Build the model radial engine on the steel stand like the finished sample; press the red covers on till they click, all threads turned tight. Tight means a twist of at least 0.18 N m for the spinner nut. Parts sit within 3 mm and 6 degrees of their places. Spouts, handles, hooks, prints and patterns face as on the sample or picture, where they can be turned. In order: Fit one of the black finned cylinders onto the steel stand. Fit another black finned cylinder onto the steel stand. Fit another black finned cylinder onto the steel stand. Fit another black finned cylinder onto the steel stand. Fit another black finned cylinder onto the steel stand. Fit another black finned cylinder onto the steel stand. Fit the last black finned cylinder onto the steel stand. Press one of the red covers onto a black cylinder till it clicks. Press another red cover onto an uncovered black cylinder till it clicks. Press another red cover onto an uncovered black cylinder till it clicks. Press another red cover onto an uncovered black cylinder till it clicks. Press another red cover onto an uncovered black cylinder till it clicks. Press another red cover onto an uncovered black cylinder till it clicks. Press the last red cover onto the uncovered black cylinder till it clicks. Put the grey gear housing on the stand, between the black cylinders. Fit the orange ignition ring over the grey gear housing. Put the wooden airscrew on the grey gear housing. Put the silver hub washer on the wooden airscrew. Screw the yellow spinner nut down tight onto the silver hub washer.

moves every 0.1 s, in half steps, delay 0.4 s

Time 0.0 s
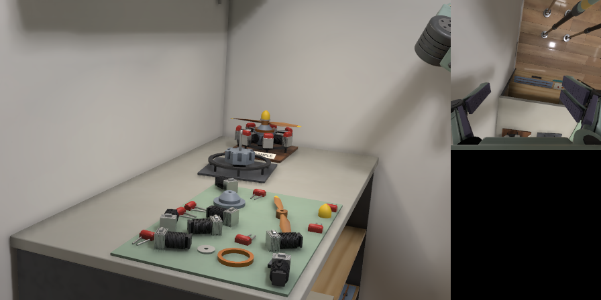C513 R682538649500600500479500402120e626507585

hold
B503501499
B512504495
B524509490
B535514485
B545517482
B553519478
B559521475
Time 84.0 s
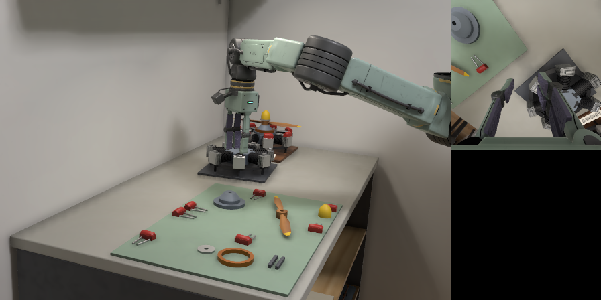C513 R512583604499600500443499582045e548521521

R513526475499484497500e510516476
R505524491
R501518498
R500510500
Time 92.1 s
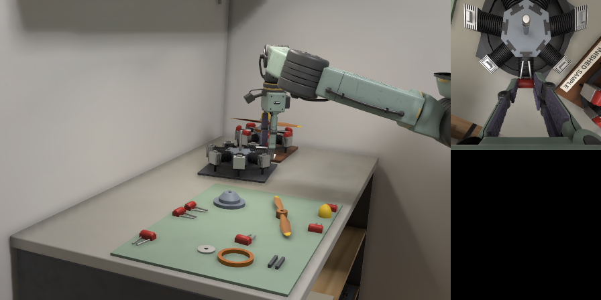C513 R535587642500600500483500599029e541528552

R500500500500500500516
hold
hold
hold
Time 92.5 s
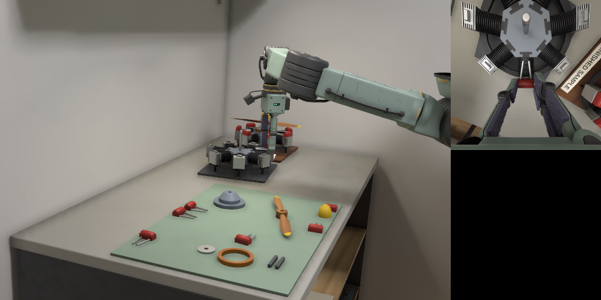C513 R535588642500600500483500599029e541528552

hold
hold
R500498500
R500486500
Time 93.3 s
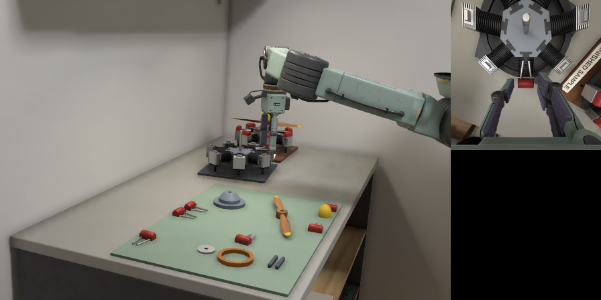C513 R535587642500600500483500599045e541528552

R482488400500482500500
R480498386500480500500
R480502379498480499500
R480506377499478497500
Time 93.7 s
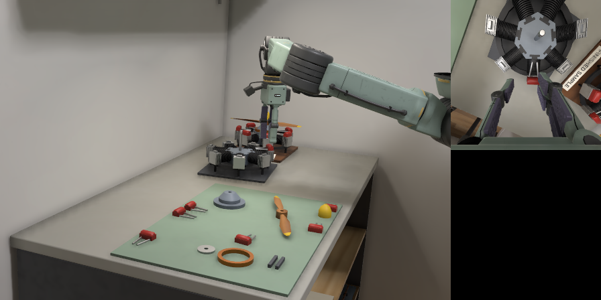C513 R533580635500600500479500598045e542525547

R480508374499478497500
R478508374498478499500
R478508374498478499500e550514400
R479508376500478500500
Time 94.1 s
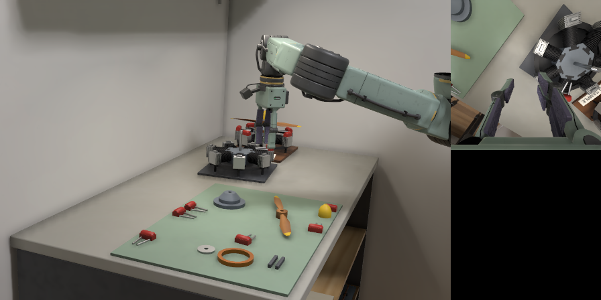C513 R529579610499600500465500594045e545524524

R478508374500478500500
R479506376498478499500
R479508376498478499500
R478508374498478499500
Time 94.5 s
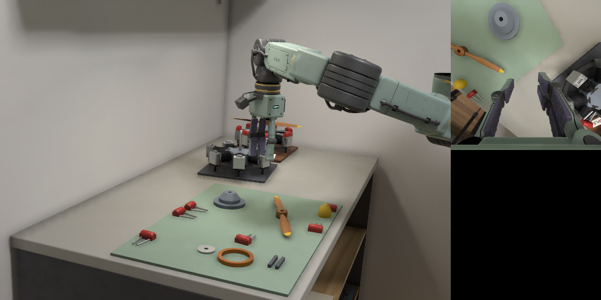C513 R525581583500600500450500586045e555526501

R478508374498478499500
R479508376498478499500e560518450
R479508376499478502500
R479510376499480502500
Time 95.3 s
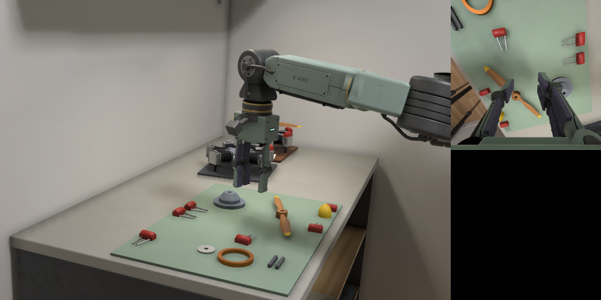C513 R516584528500600501424499565045e583532471

R493522462
R498520487499498502500
R500518496
R500512500
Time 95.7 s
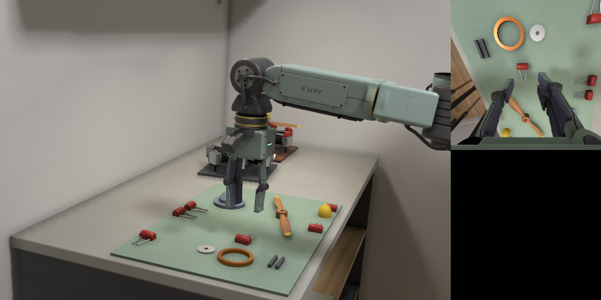C513 R512588506501600500416500555045e592534466

R499506502
hold
hold
hold
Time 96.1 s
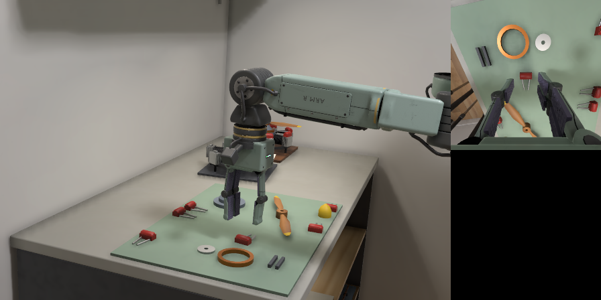C513 R512592503500600500415500553045e594536465

R500510500
R502524501500498500500
R502536501
R502542501
R502536501
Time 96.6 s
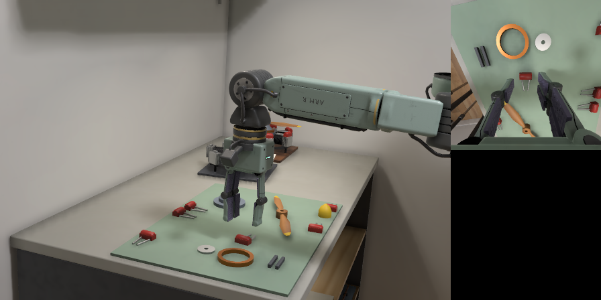C513 R512592503500600500415500553045e594536465

R500524500
R500512500
hold
R500502500
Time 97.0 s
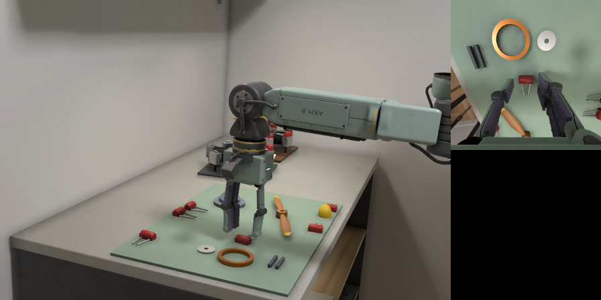C513 R512599503500600500415500552045e594539465

hold
R500500500
hold
R500500500500498500472
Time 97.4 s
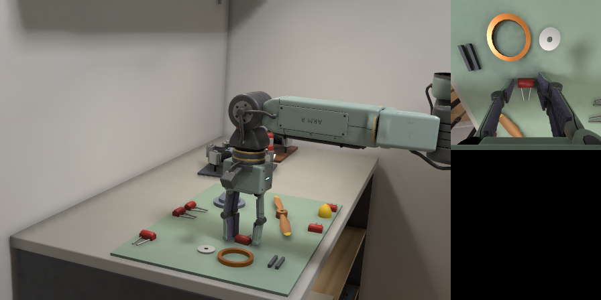C513 R512603504500600500415500552045e594541465

R500500500
hold
hold
hold
hold
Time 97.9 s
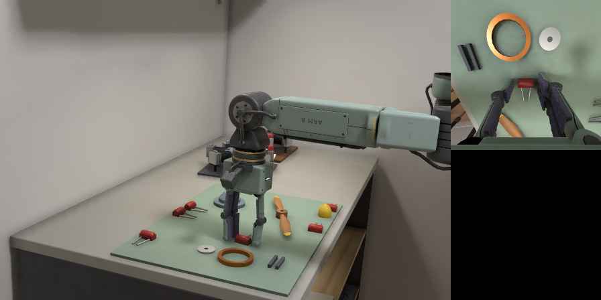C513 R512603504500600500414500552044e594541464

hold
hold
R500498500
R499488502
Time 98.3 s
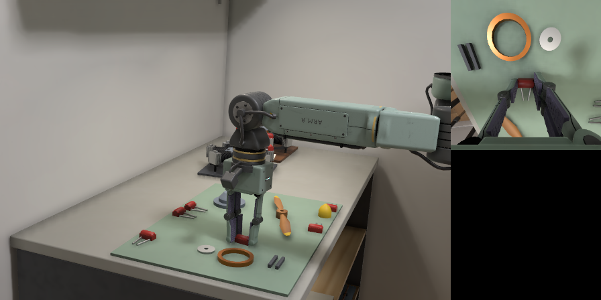C513 R512603504500600500414500552029e594541464

R499478506500502500500
R496474529500504500500
R493476557501506498500e469490516
R488476584501508498500e450492526
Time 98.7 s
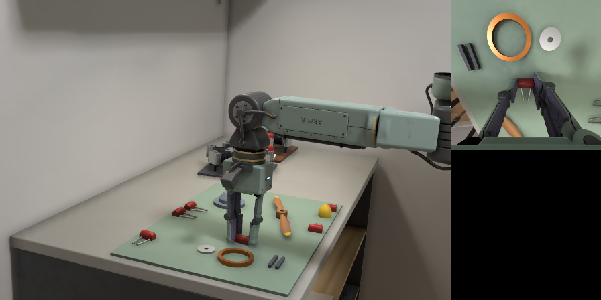C513 R512603504500600500414500552029e594541464

R485476603500510500500e442488533
R484478613500510500500e433488542
R483478620500510500500
R482478621500512500500
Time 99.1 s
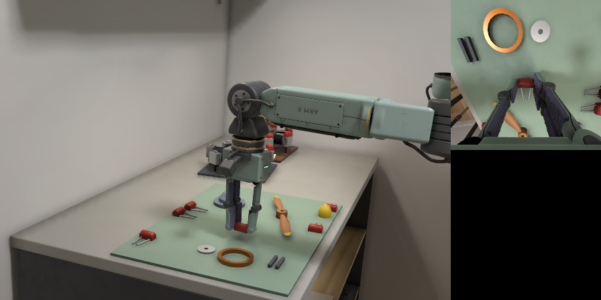C513 R511598510500600500416500554029e590538466

R484478622502512501500
R484480622502512501500
R483480624502512501500
R483480624500512500500
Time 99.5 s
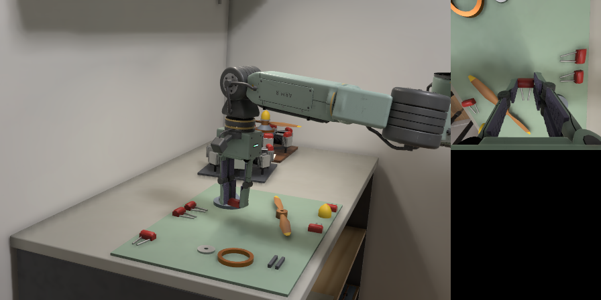C513 R507593534500600500420500560029e576536475

R483478624500512500500
R483478624502512501500
R483480624502512501500
R482480621501510503500
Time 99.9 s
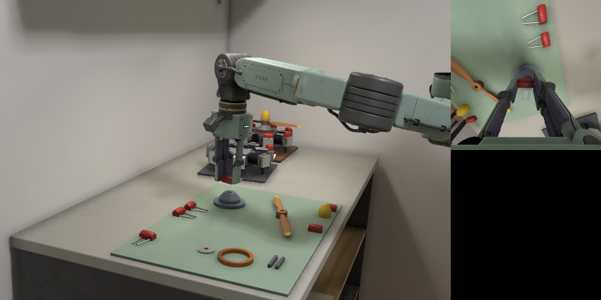C513 R504588560500600500426500567029e561532491

R483480620501510503500
R485482616502512501500e470504606
R486488605502510501500
R487494590499508502500
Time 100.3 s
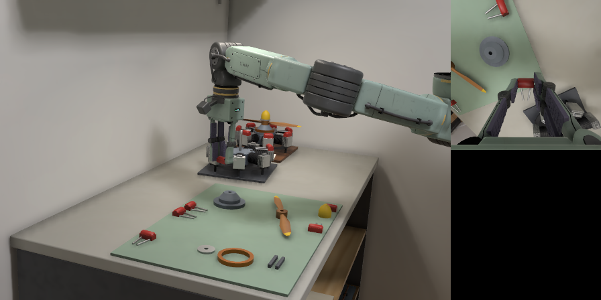C513 R500583587501600500432501573029e548530512

R488498575499508502500
R490506554
R492514532502504501500
R496518512
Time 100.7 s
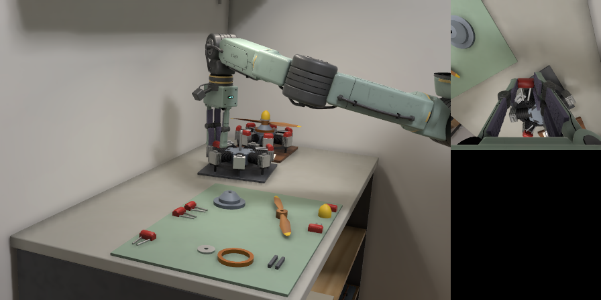C513 R497580612501600500438501579029e542529535

R501520503
R500516500
R498510499
R500506500
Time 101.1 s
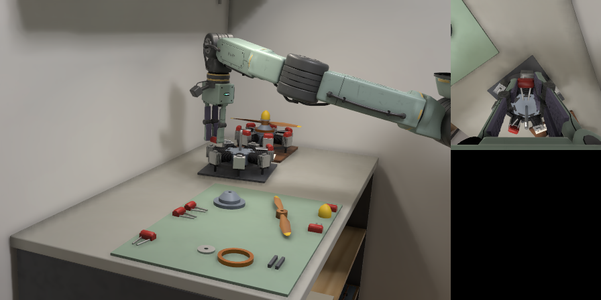C513 R495581624501600500442501581029e541530548

hold
hold
hold
R500502500
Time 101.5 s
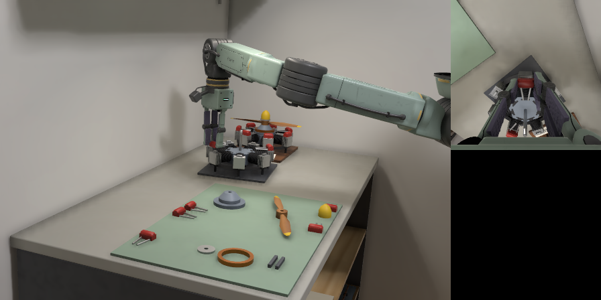C513 R494584625500600500442500581029e540532548

R503504499
R504504500499500502500
R504504502
R502506501
R500510500
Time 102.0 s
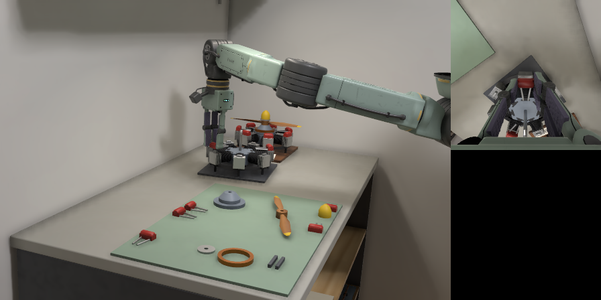C513 R495585625500600500442500581029e540532548

R500510500
R500512500
R500514500
R500518500
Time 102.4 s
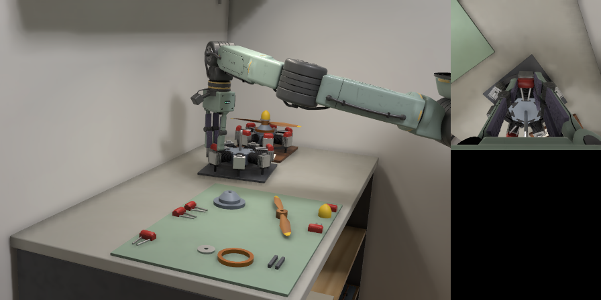C513 R495586625500600500442500581029e540532547

R500524500
R500528500
R500528500
hold
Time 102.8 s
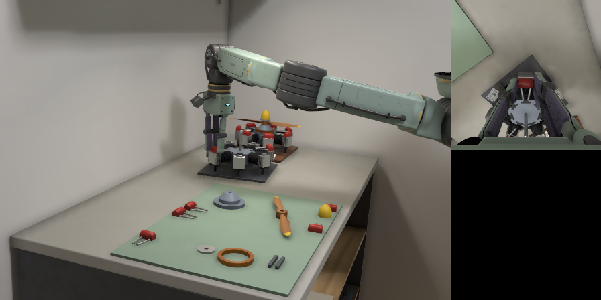C513 R495587625499600500442500581029e540533547

R500520500
R500512500
R500504500
R500496500
R500494500
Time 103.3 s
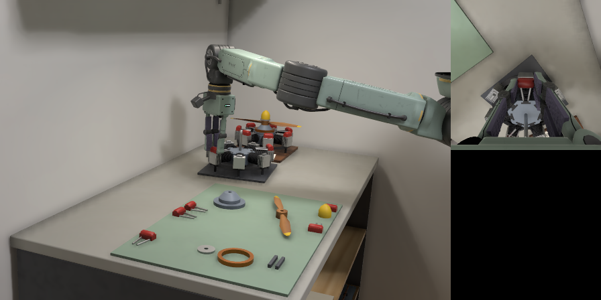C513 R495588625499600500442499581029e540534547

R500492500
hold
hold
hold
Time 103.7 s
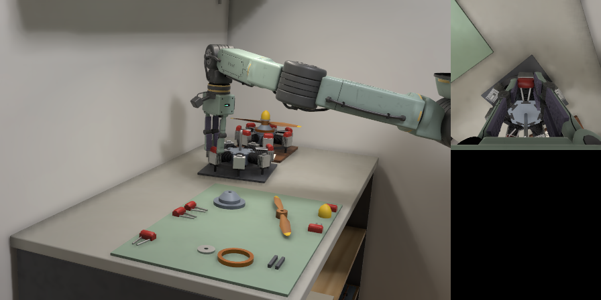C513 R495587625500600500442500581029e540533547

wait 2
R500504500
R500506500
R500506500
R500504500
hold
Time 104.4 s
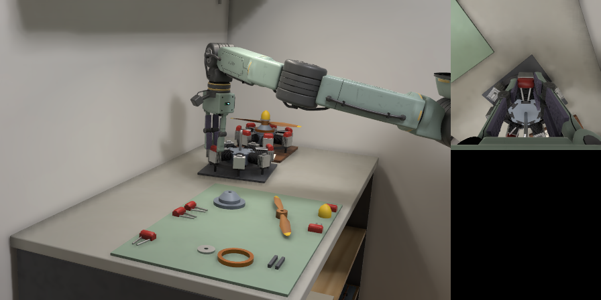C513 R495587625500600500442500581029e540533547

R500502500
hold
hold
R500502500500500500516
hold
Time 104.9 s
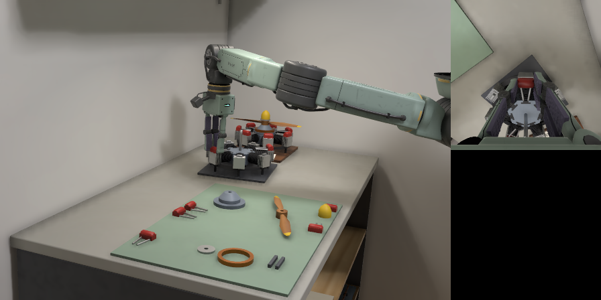C513 R495588625500600500442500581029e540533547

hold
hold
hold
hold
R500492500
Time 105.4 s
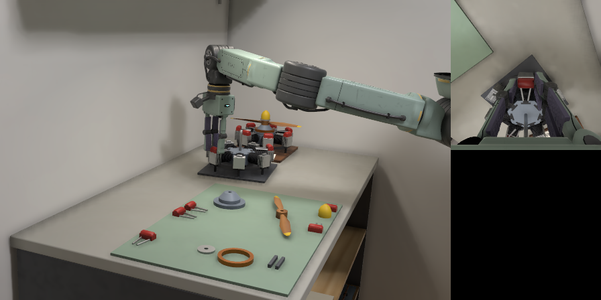C513 R495588625500600500442500581037e540533547

R500478500
R498462490500498500500
R494454477500496500500
R487458448500494500500
R478476416500492500500
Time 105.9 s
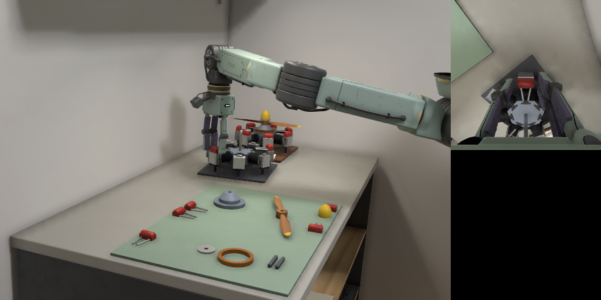C513 R495587625500600500442500581045e540533547

R473492396500488500500
R470502385500486500500
R470508381501486498500
R469512378501488498500
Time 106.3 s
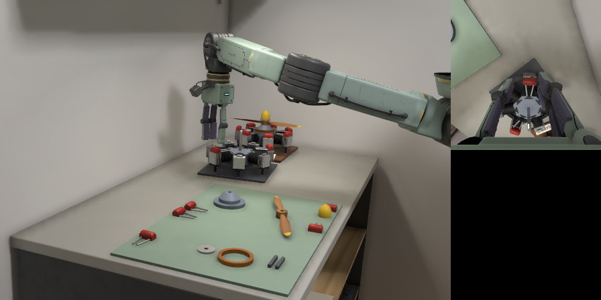C513 R494579619500600500440500580045e541529543

R469514378498488499500
R468514380498486499500
R469514378498486499500e523516438
R469512378500486500500
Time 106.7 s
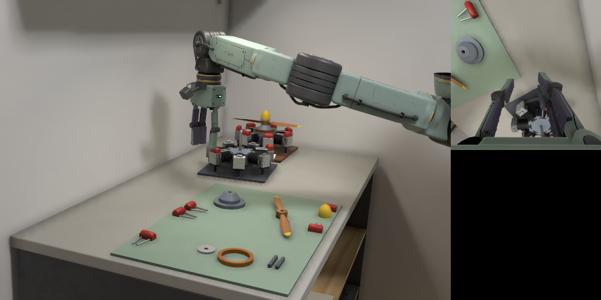C513 R488578596499600500432499574045e544528525

R468514375500486500500
R469514378500486500500
R470514381498486499500
R468512380497486501500
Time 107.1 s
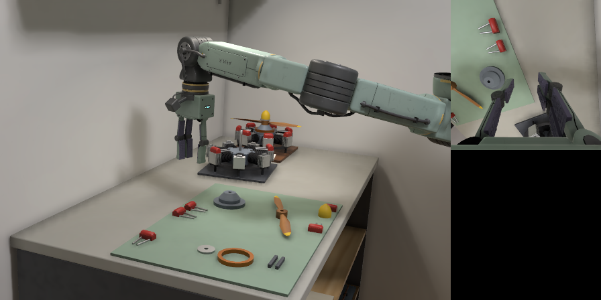C513 R481581569500600500426500567045e549531510

R468514375499486502500
R469514378500486500500
R471516383500488500500
R474516399497490501500
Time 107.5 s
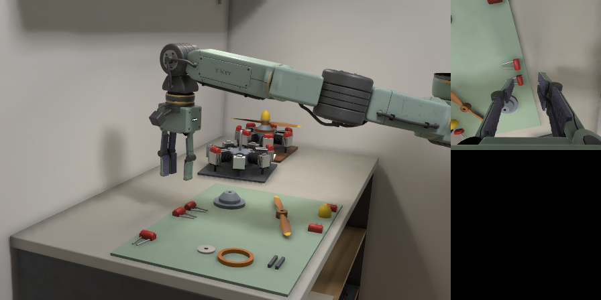C513 R474584543500600501419500559045e553533500

R480514417497490501500
R485514447
R491514473499498502500
R496514491
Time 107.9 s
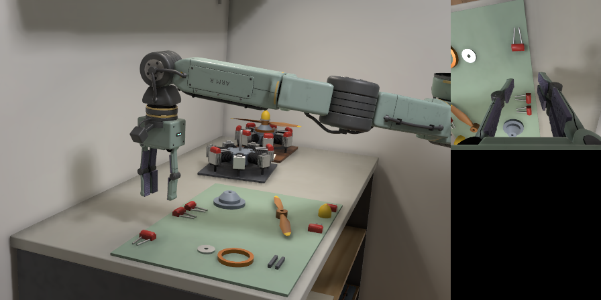C513 R468587517501600501414500550045e555535497

R499510497
R499506502
hold
hold
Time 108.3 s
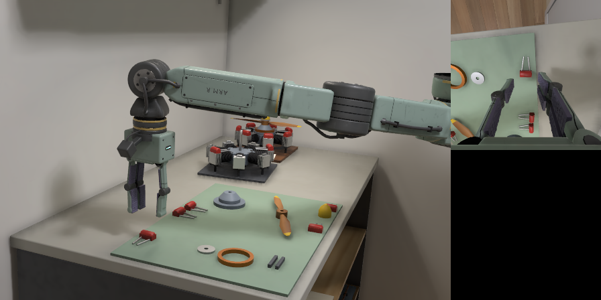C513 R465591504500600501411500546045e554538498

R499512502
R499524502
R502538501500502500500
R502542501
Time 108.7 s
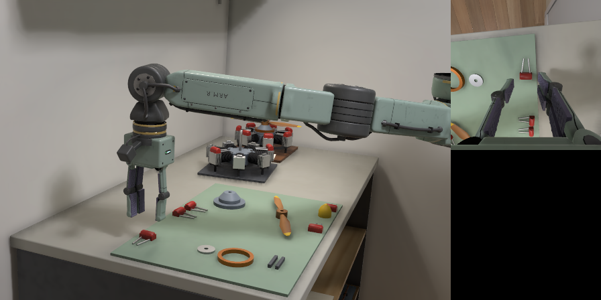C513 R464592503500600500411500546045e554538497

R500536500
R500524500
R500514500
hold
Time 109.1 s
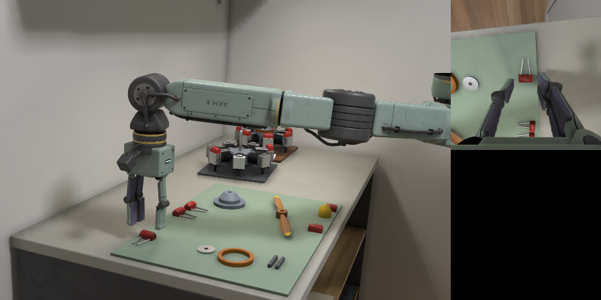C513 R465598504500600500412500547045e555541497

hold
hold
R500500500500500500472
hold
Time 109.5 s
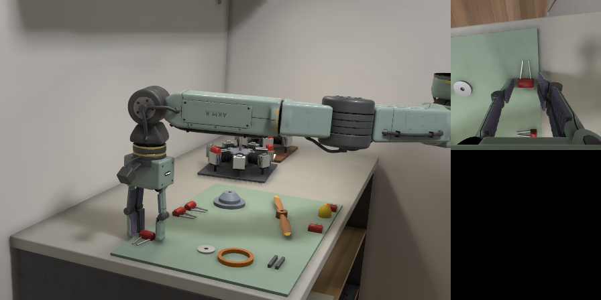C513 R464603504500600500412500547045e555543496

hold
hold
hold
hold
hold
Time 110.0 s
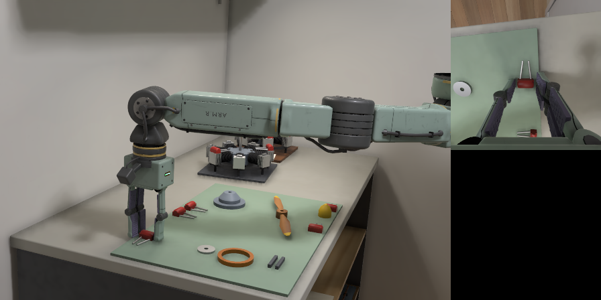C513 R464603504500600500412500547036e555543496

hold
R501492503
R502480505
R510466523
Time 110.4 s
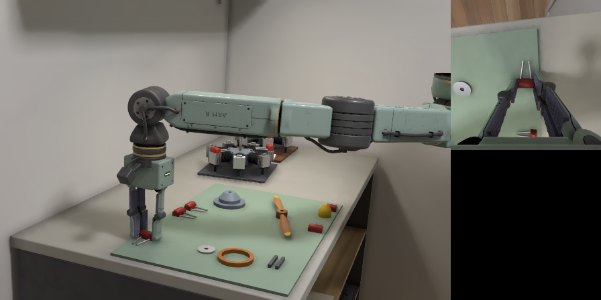C513 R464603504500600500412500547029e555544496

R520458553
R531460579
R536466595
R540470604
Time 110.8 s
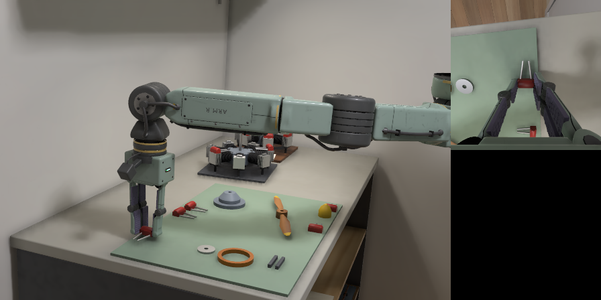C513 R465600505500600500412500547029e555543496

R543472613
R544474615e494488512
R544476615
R544478615
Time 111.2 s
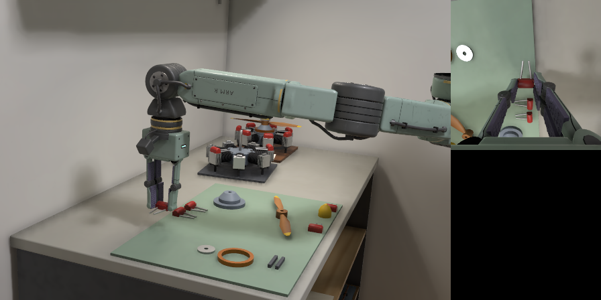C513 R471592522499600499412500547029e557537494

R545478618501502498500
R543478613
R545476618
R545476618
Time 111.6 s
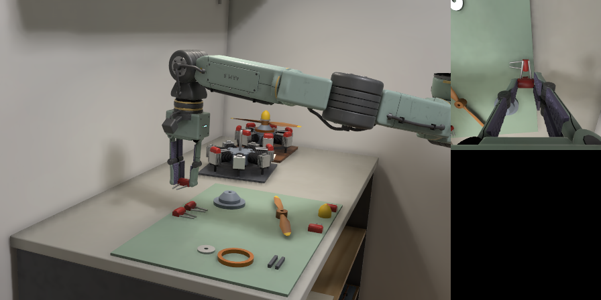C513 R481586547499600500412500547029e556533496

R546476616
R546476616
R543478613
R543476617e477490574
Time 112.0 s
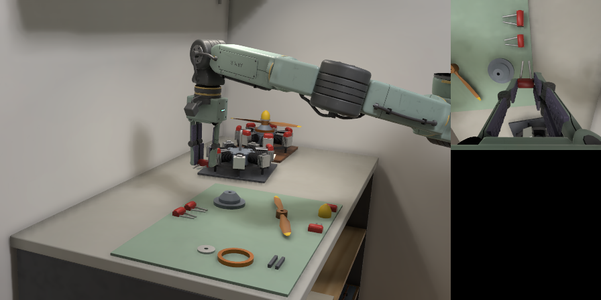C513 R490582571500600500412500547029e552529504

R544478615
R546476616
R545476613
R543478613
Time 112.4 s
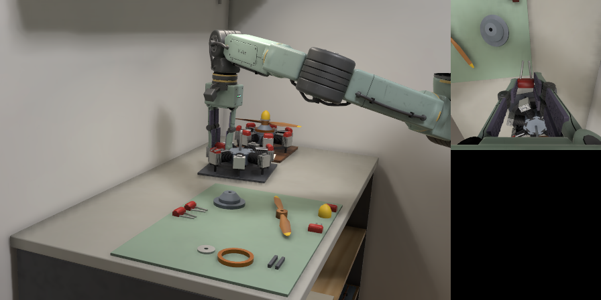C513 R500577596500600499412500547029e547525518

R544480615
R543484613
R542494610
R537510598
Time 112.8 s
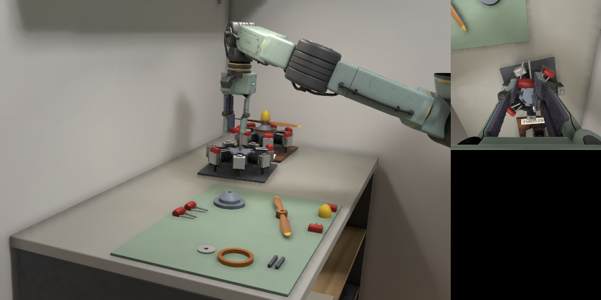C513 R510571621500600499412500547029e544522536

R533526585
R523538559
R515544537502502501500
R507542517
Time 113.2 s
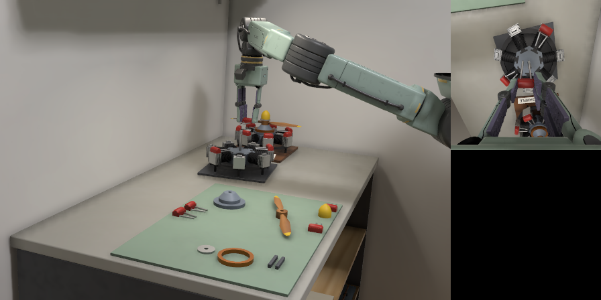C513 R519569645500600500412500548029e544520557

R503534508
R501526503
R500522500
R500518500
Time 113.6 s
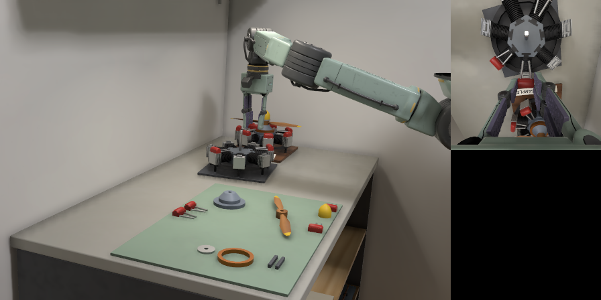C513 R523577657500600500412500548029e545524569

R500512500
R500506500
R500502500
R500502500
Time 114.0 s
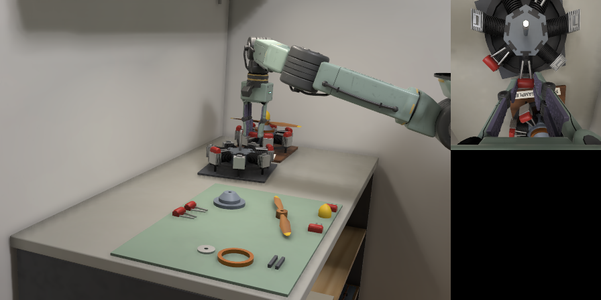C513 R523583658500600500412500548029e544527570

hold
hold
hold
R501502498
